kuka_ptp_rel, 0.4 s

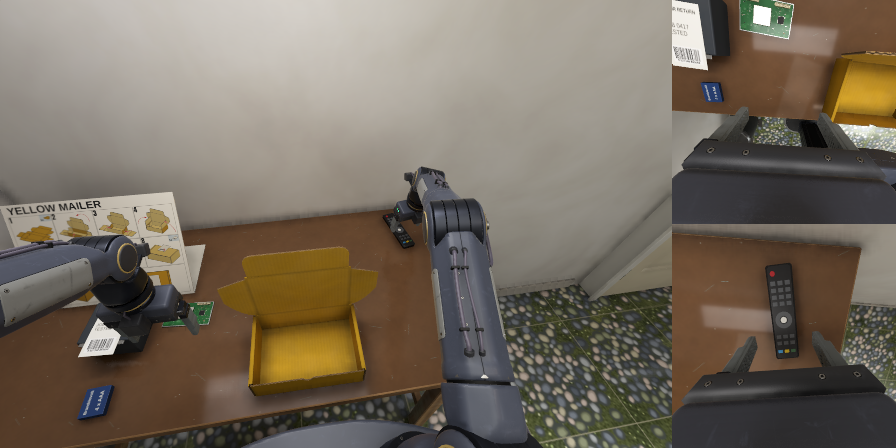R joints 3 70 -31 40 18 56 -31, 708 -333 69, 23 5 -97, 18 -98 0, 80. L joints -28 8 -37 119 -19 53 3, 353 283 213, 0 0 -100, 0 -100 0, 100. Torso joints 569. Base. Camera 53 -11 766, 70 -10 -71, -13 -99 0

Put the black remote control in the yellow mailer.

R: PTP_REL {A1 2.94, A2 6.86, A3 0.88, A4 -7.88, A5 -0.06, A6 0.25, A7 0.67}
L: PTP_REL {A1 -0.03, A2 -0.12, A3 -0.02, A4 0.12, A5 -0.09, A6 -0.03, A7 0.06}
